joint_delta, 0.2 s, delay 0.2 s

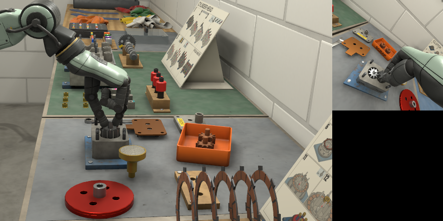R joints -18 -7 117 3 -68 -5, 505 174 91, 8 3 -100, 92 39 8, 0, tips 20 43 148, 22 68 150, 8 54 76, -14 52 68. Torso joints 771. Camera 911 -761 452, -27 91 -31, 95 30 5

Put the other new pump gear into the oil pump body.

R499495477499528500501t502512496i501491496m500499500r500500500
